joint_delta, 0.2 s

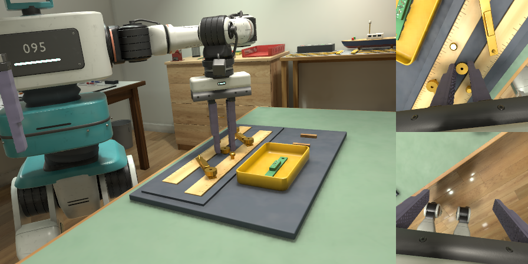R joints 110 19 -92 81 -72 97 -117, 484 -67 170, 0 0 -100, 0 -100 0, 128. L joints 91 90 -88 127 92 -92 28, 321 382 37, 0 0 -100, -18 -98 0, 24. Torso joints 280. Base. Camera 1011 135 307, -92 25 -30, 29 95 -10

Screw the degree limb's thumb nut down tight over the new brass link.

R500501500501500500500500 L510499514499514481501476 B500500500
